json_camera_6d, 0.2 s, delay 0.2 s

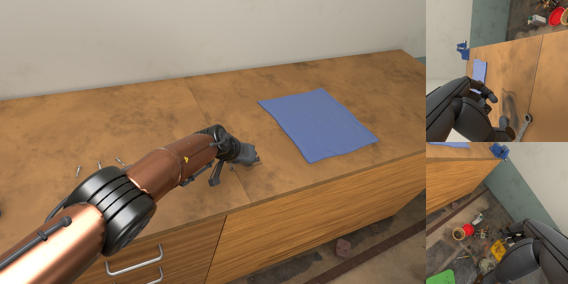R 223 294 423, -13 67 73, 92 -20 34, 81, tips 13 -10 103, 18 89 104, 3 90 105, -11 90 102. L 79 56 846, -11 25 96, -99 3 -12, 15, tips 14 -20 90, 14 -59 92, 5 -36 62, -9 -34 55. Camera 685, 13 -67 -73
{"right": {"position": [0.223, 0.294, 0.423], "rotation": [-0.374, -0.717, 0.589, 0.919, -0.199, 0.342], "gripper": 0.081, "thumb": [0.013, -0.010, 0.103], "index": [0.018, 0.089, 0.104], "middle": [0.003, 0.090, 0.105], "ring": [-0.011, 0.090, 0.102]}, "left": {"position": [0.079, 0.056, 0.846], "rotation": [0.057, 0.969, -0.240, -0.992, 0.028, -0.121], "gripper": 0.015, "thumb": [0.014, -0.020, 0.090], "index": [0.014, -0.059, 0.092], "middle": [0.005, -0.036, 0.062], "ring": [-0.009, -0.034, 0.055]}}

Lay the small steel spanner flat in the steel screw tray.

{"right": {"position": [0.223, 0.294, 0.423], "rotation": [-0.374, -0.717, 0.589, 0.919, -0.198, 0.342], "gripper": 0.081, "thumb": [0.013, -0.010, 0.103], "index": [0.018, 0.089, 0.104], "middle": [0.003, 0.090, 0.105], "ring": [-0.011, 0.090, 0.102]}, "left": {"position": [0.061, 0.075, 0.868], "rotation": [0.058, 0.968, -0.244, -0.993, 0.030, -0.115], "gripper": 0.015, "thumb": [0.014, -0.020, 0.090], "index": [0.014, -0.059, 0.091], "middle": [0.005, -0.036, 0.062], "ring": [-0.009, -0.034, 0.055]}}
